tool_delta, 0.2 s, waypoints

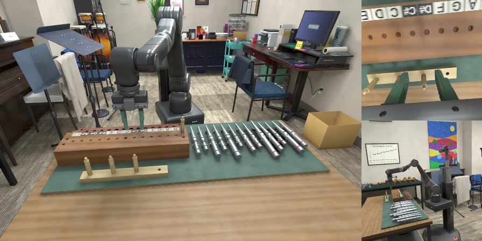R -166 361 626, 0 100 0, 99 0 10, 44. Base. Camera 541, 0 48 88, 100 0 0

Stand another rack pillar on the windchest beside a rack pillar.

R493500508 B500500500
